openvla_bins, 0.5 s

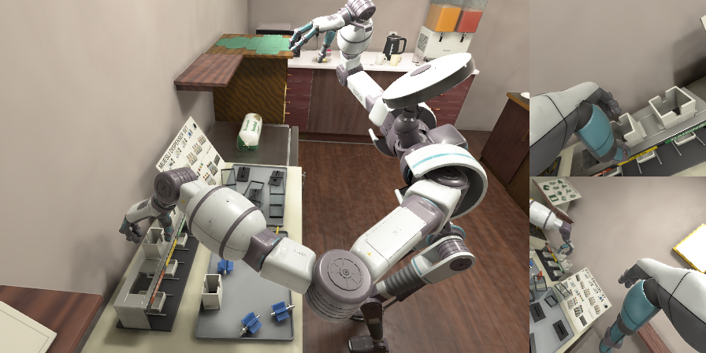R 168 -482 1164, -48 67 56, -81 -11 -57, 119, tips 21 -14 152, 30 130 154, 6 130 155. L -340 180 903, -2 79 61, 100 4 -2, 71, tips 21 -12 153, 34 -103 155, 10 -104 155. Base. Camera 867, 1 -81 -59

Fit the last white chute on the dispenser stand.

128 128 128 128 128 128 255 128 128 128 128 128 128 128 128 128 176 118 86 128 127 127 151 128 128 128 128 128 128 128 128 128 128 128 128
